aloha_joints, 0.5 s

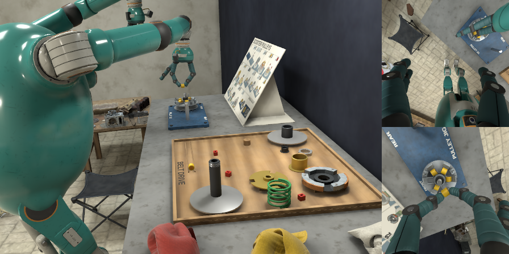R joints 105 14 -70 32 -89 94 100, 593 11 121, -5 2 -100, -49 87 5, 53, tips 0 -11 145, 12 15 146, -12 103 128. L joints 107 55 -61 87 -77 108 -30, 488 149 284, 0 0 -100, 0 -100 0, 126, tips 0 75 145, 12 -74 147, -12 -74 147. Torso joints 468. Base. Camera -317 -1100 441, 60 72 -34, 75 -66 -7
[1.861, 0.953, -1.057, 1.523, -1.342, 1.893, -0.528, 1.00, 0.000, 0.075, 0.145, 0.012, -0.074, 0.147, -0.012, -0.074, 0.147, 1.831, 0.236, -1.227, 0.553, -1.546, 1.641, 1.752, 0.42, 0.000, -0.011, 0.145, 0.012, 0.015, 0.146, -0.012, 0.103, 0.128, 0.468, 0.000, 0.000, 0.000]

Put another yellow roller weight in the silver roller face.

[1.860, 0.954, -1.057, 1.524, -1.341, 1.892, -0.528, 1.00, 0.000, 0.075, 0.145, 0.012, -0.074, 0.147, -0.012, -0.074, 0.147, 1.787, 0.162, -1.251, 0.443, -1.568, 1.566, 1.731, 0.40, 0.000, -0.009, 0.144, 0.012, 0.013, 0.145, -0.012, 0.103, 0.128, 0.468, 0.000, 0.000, 0.000]
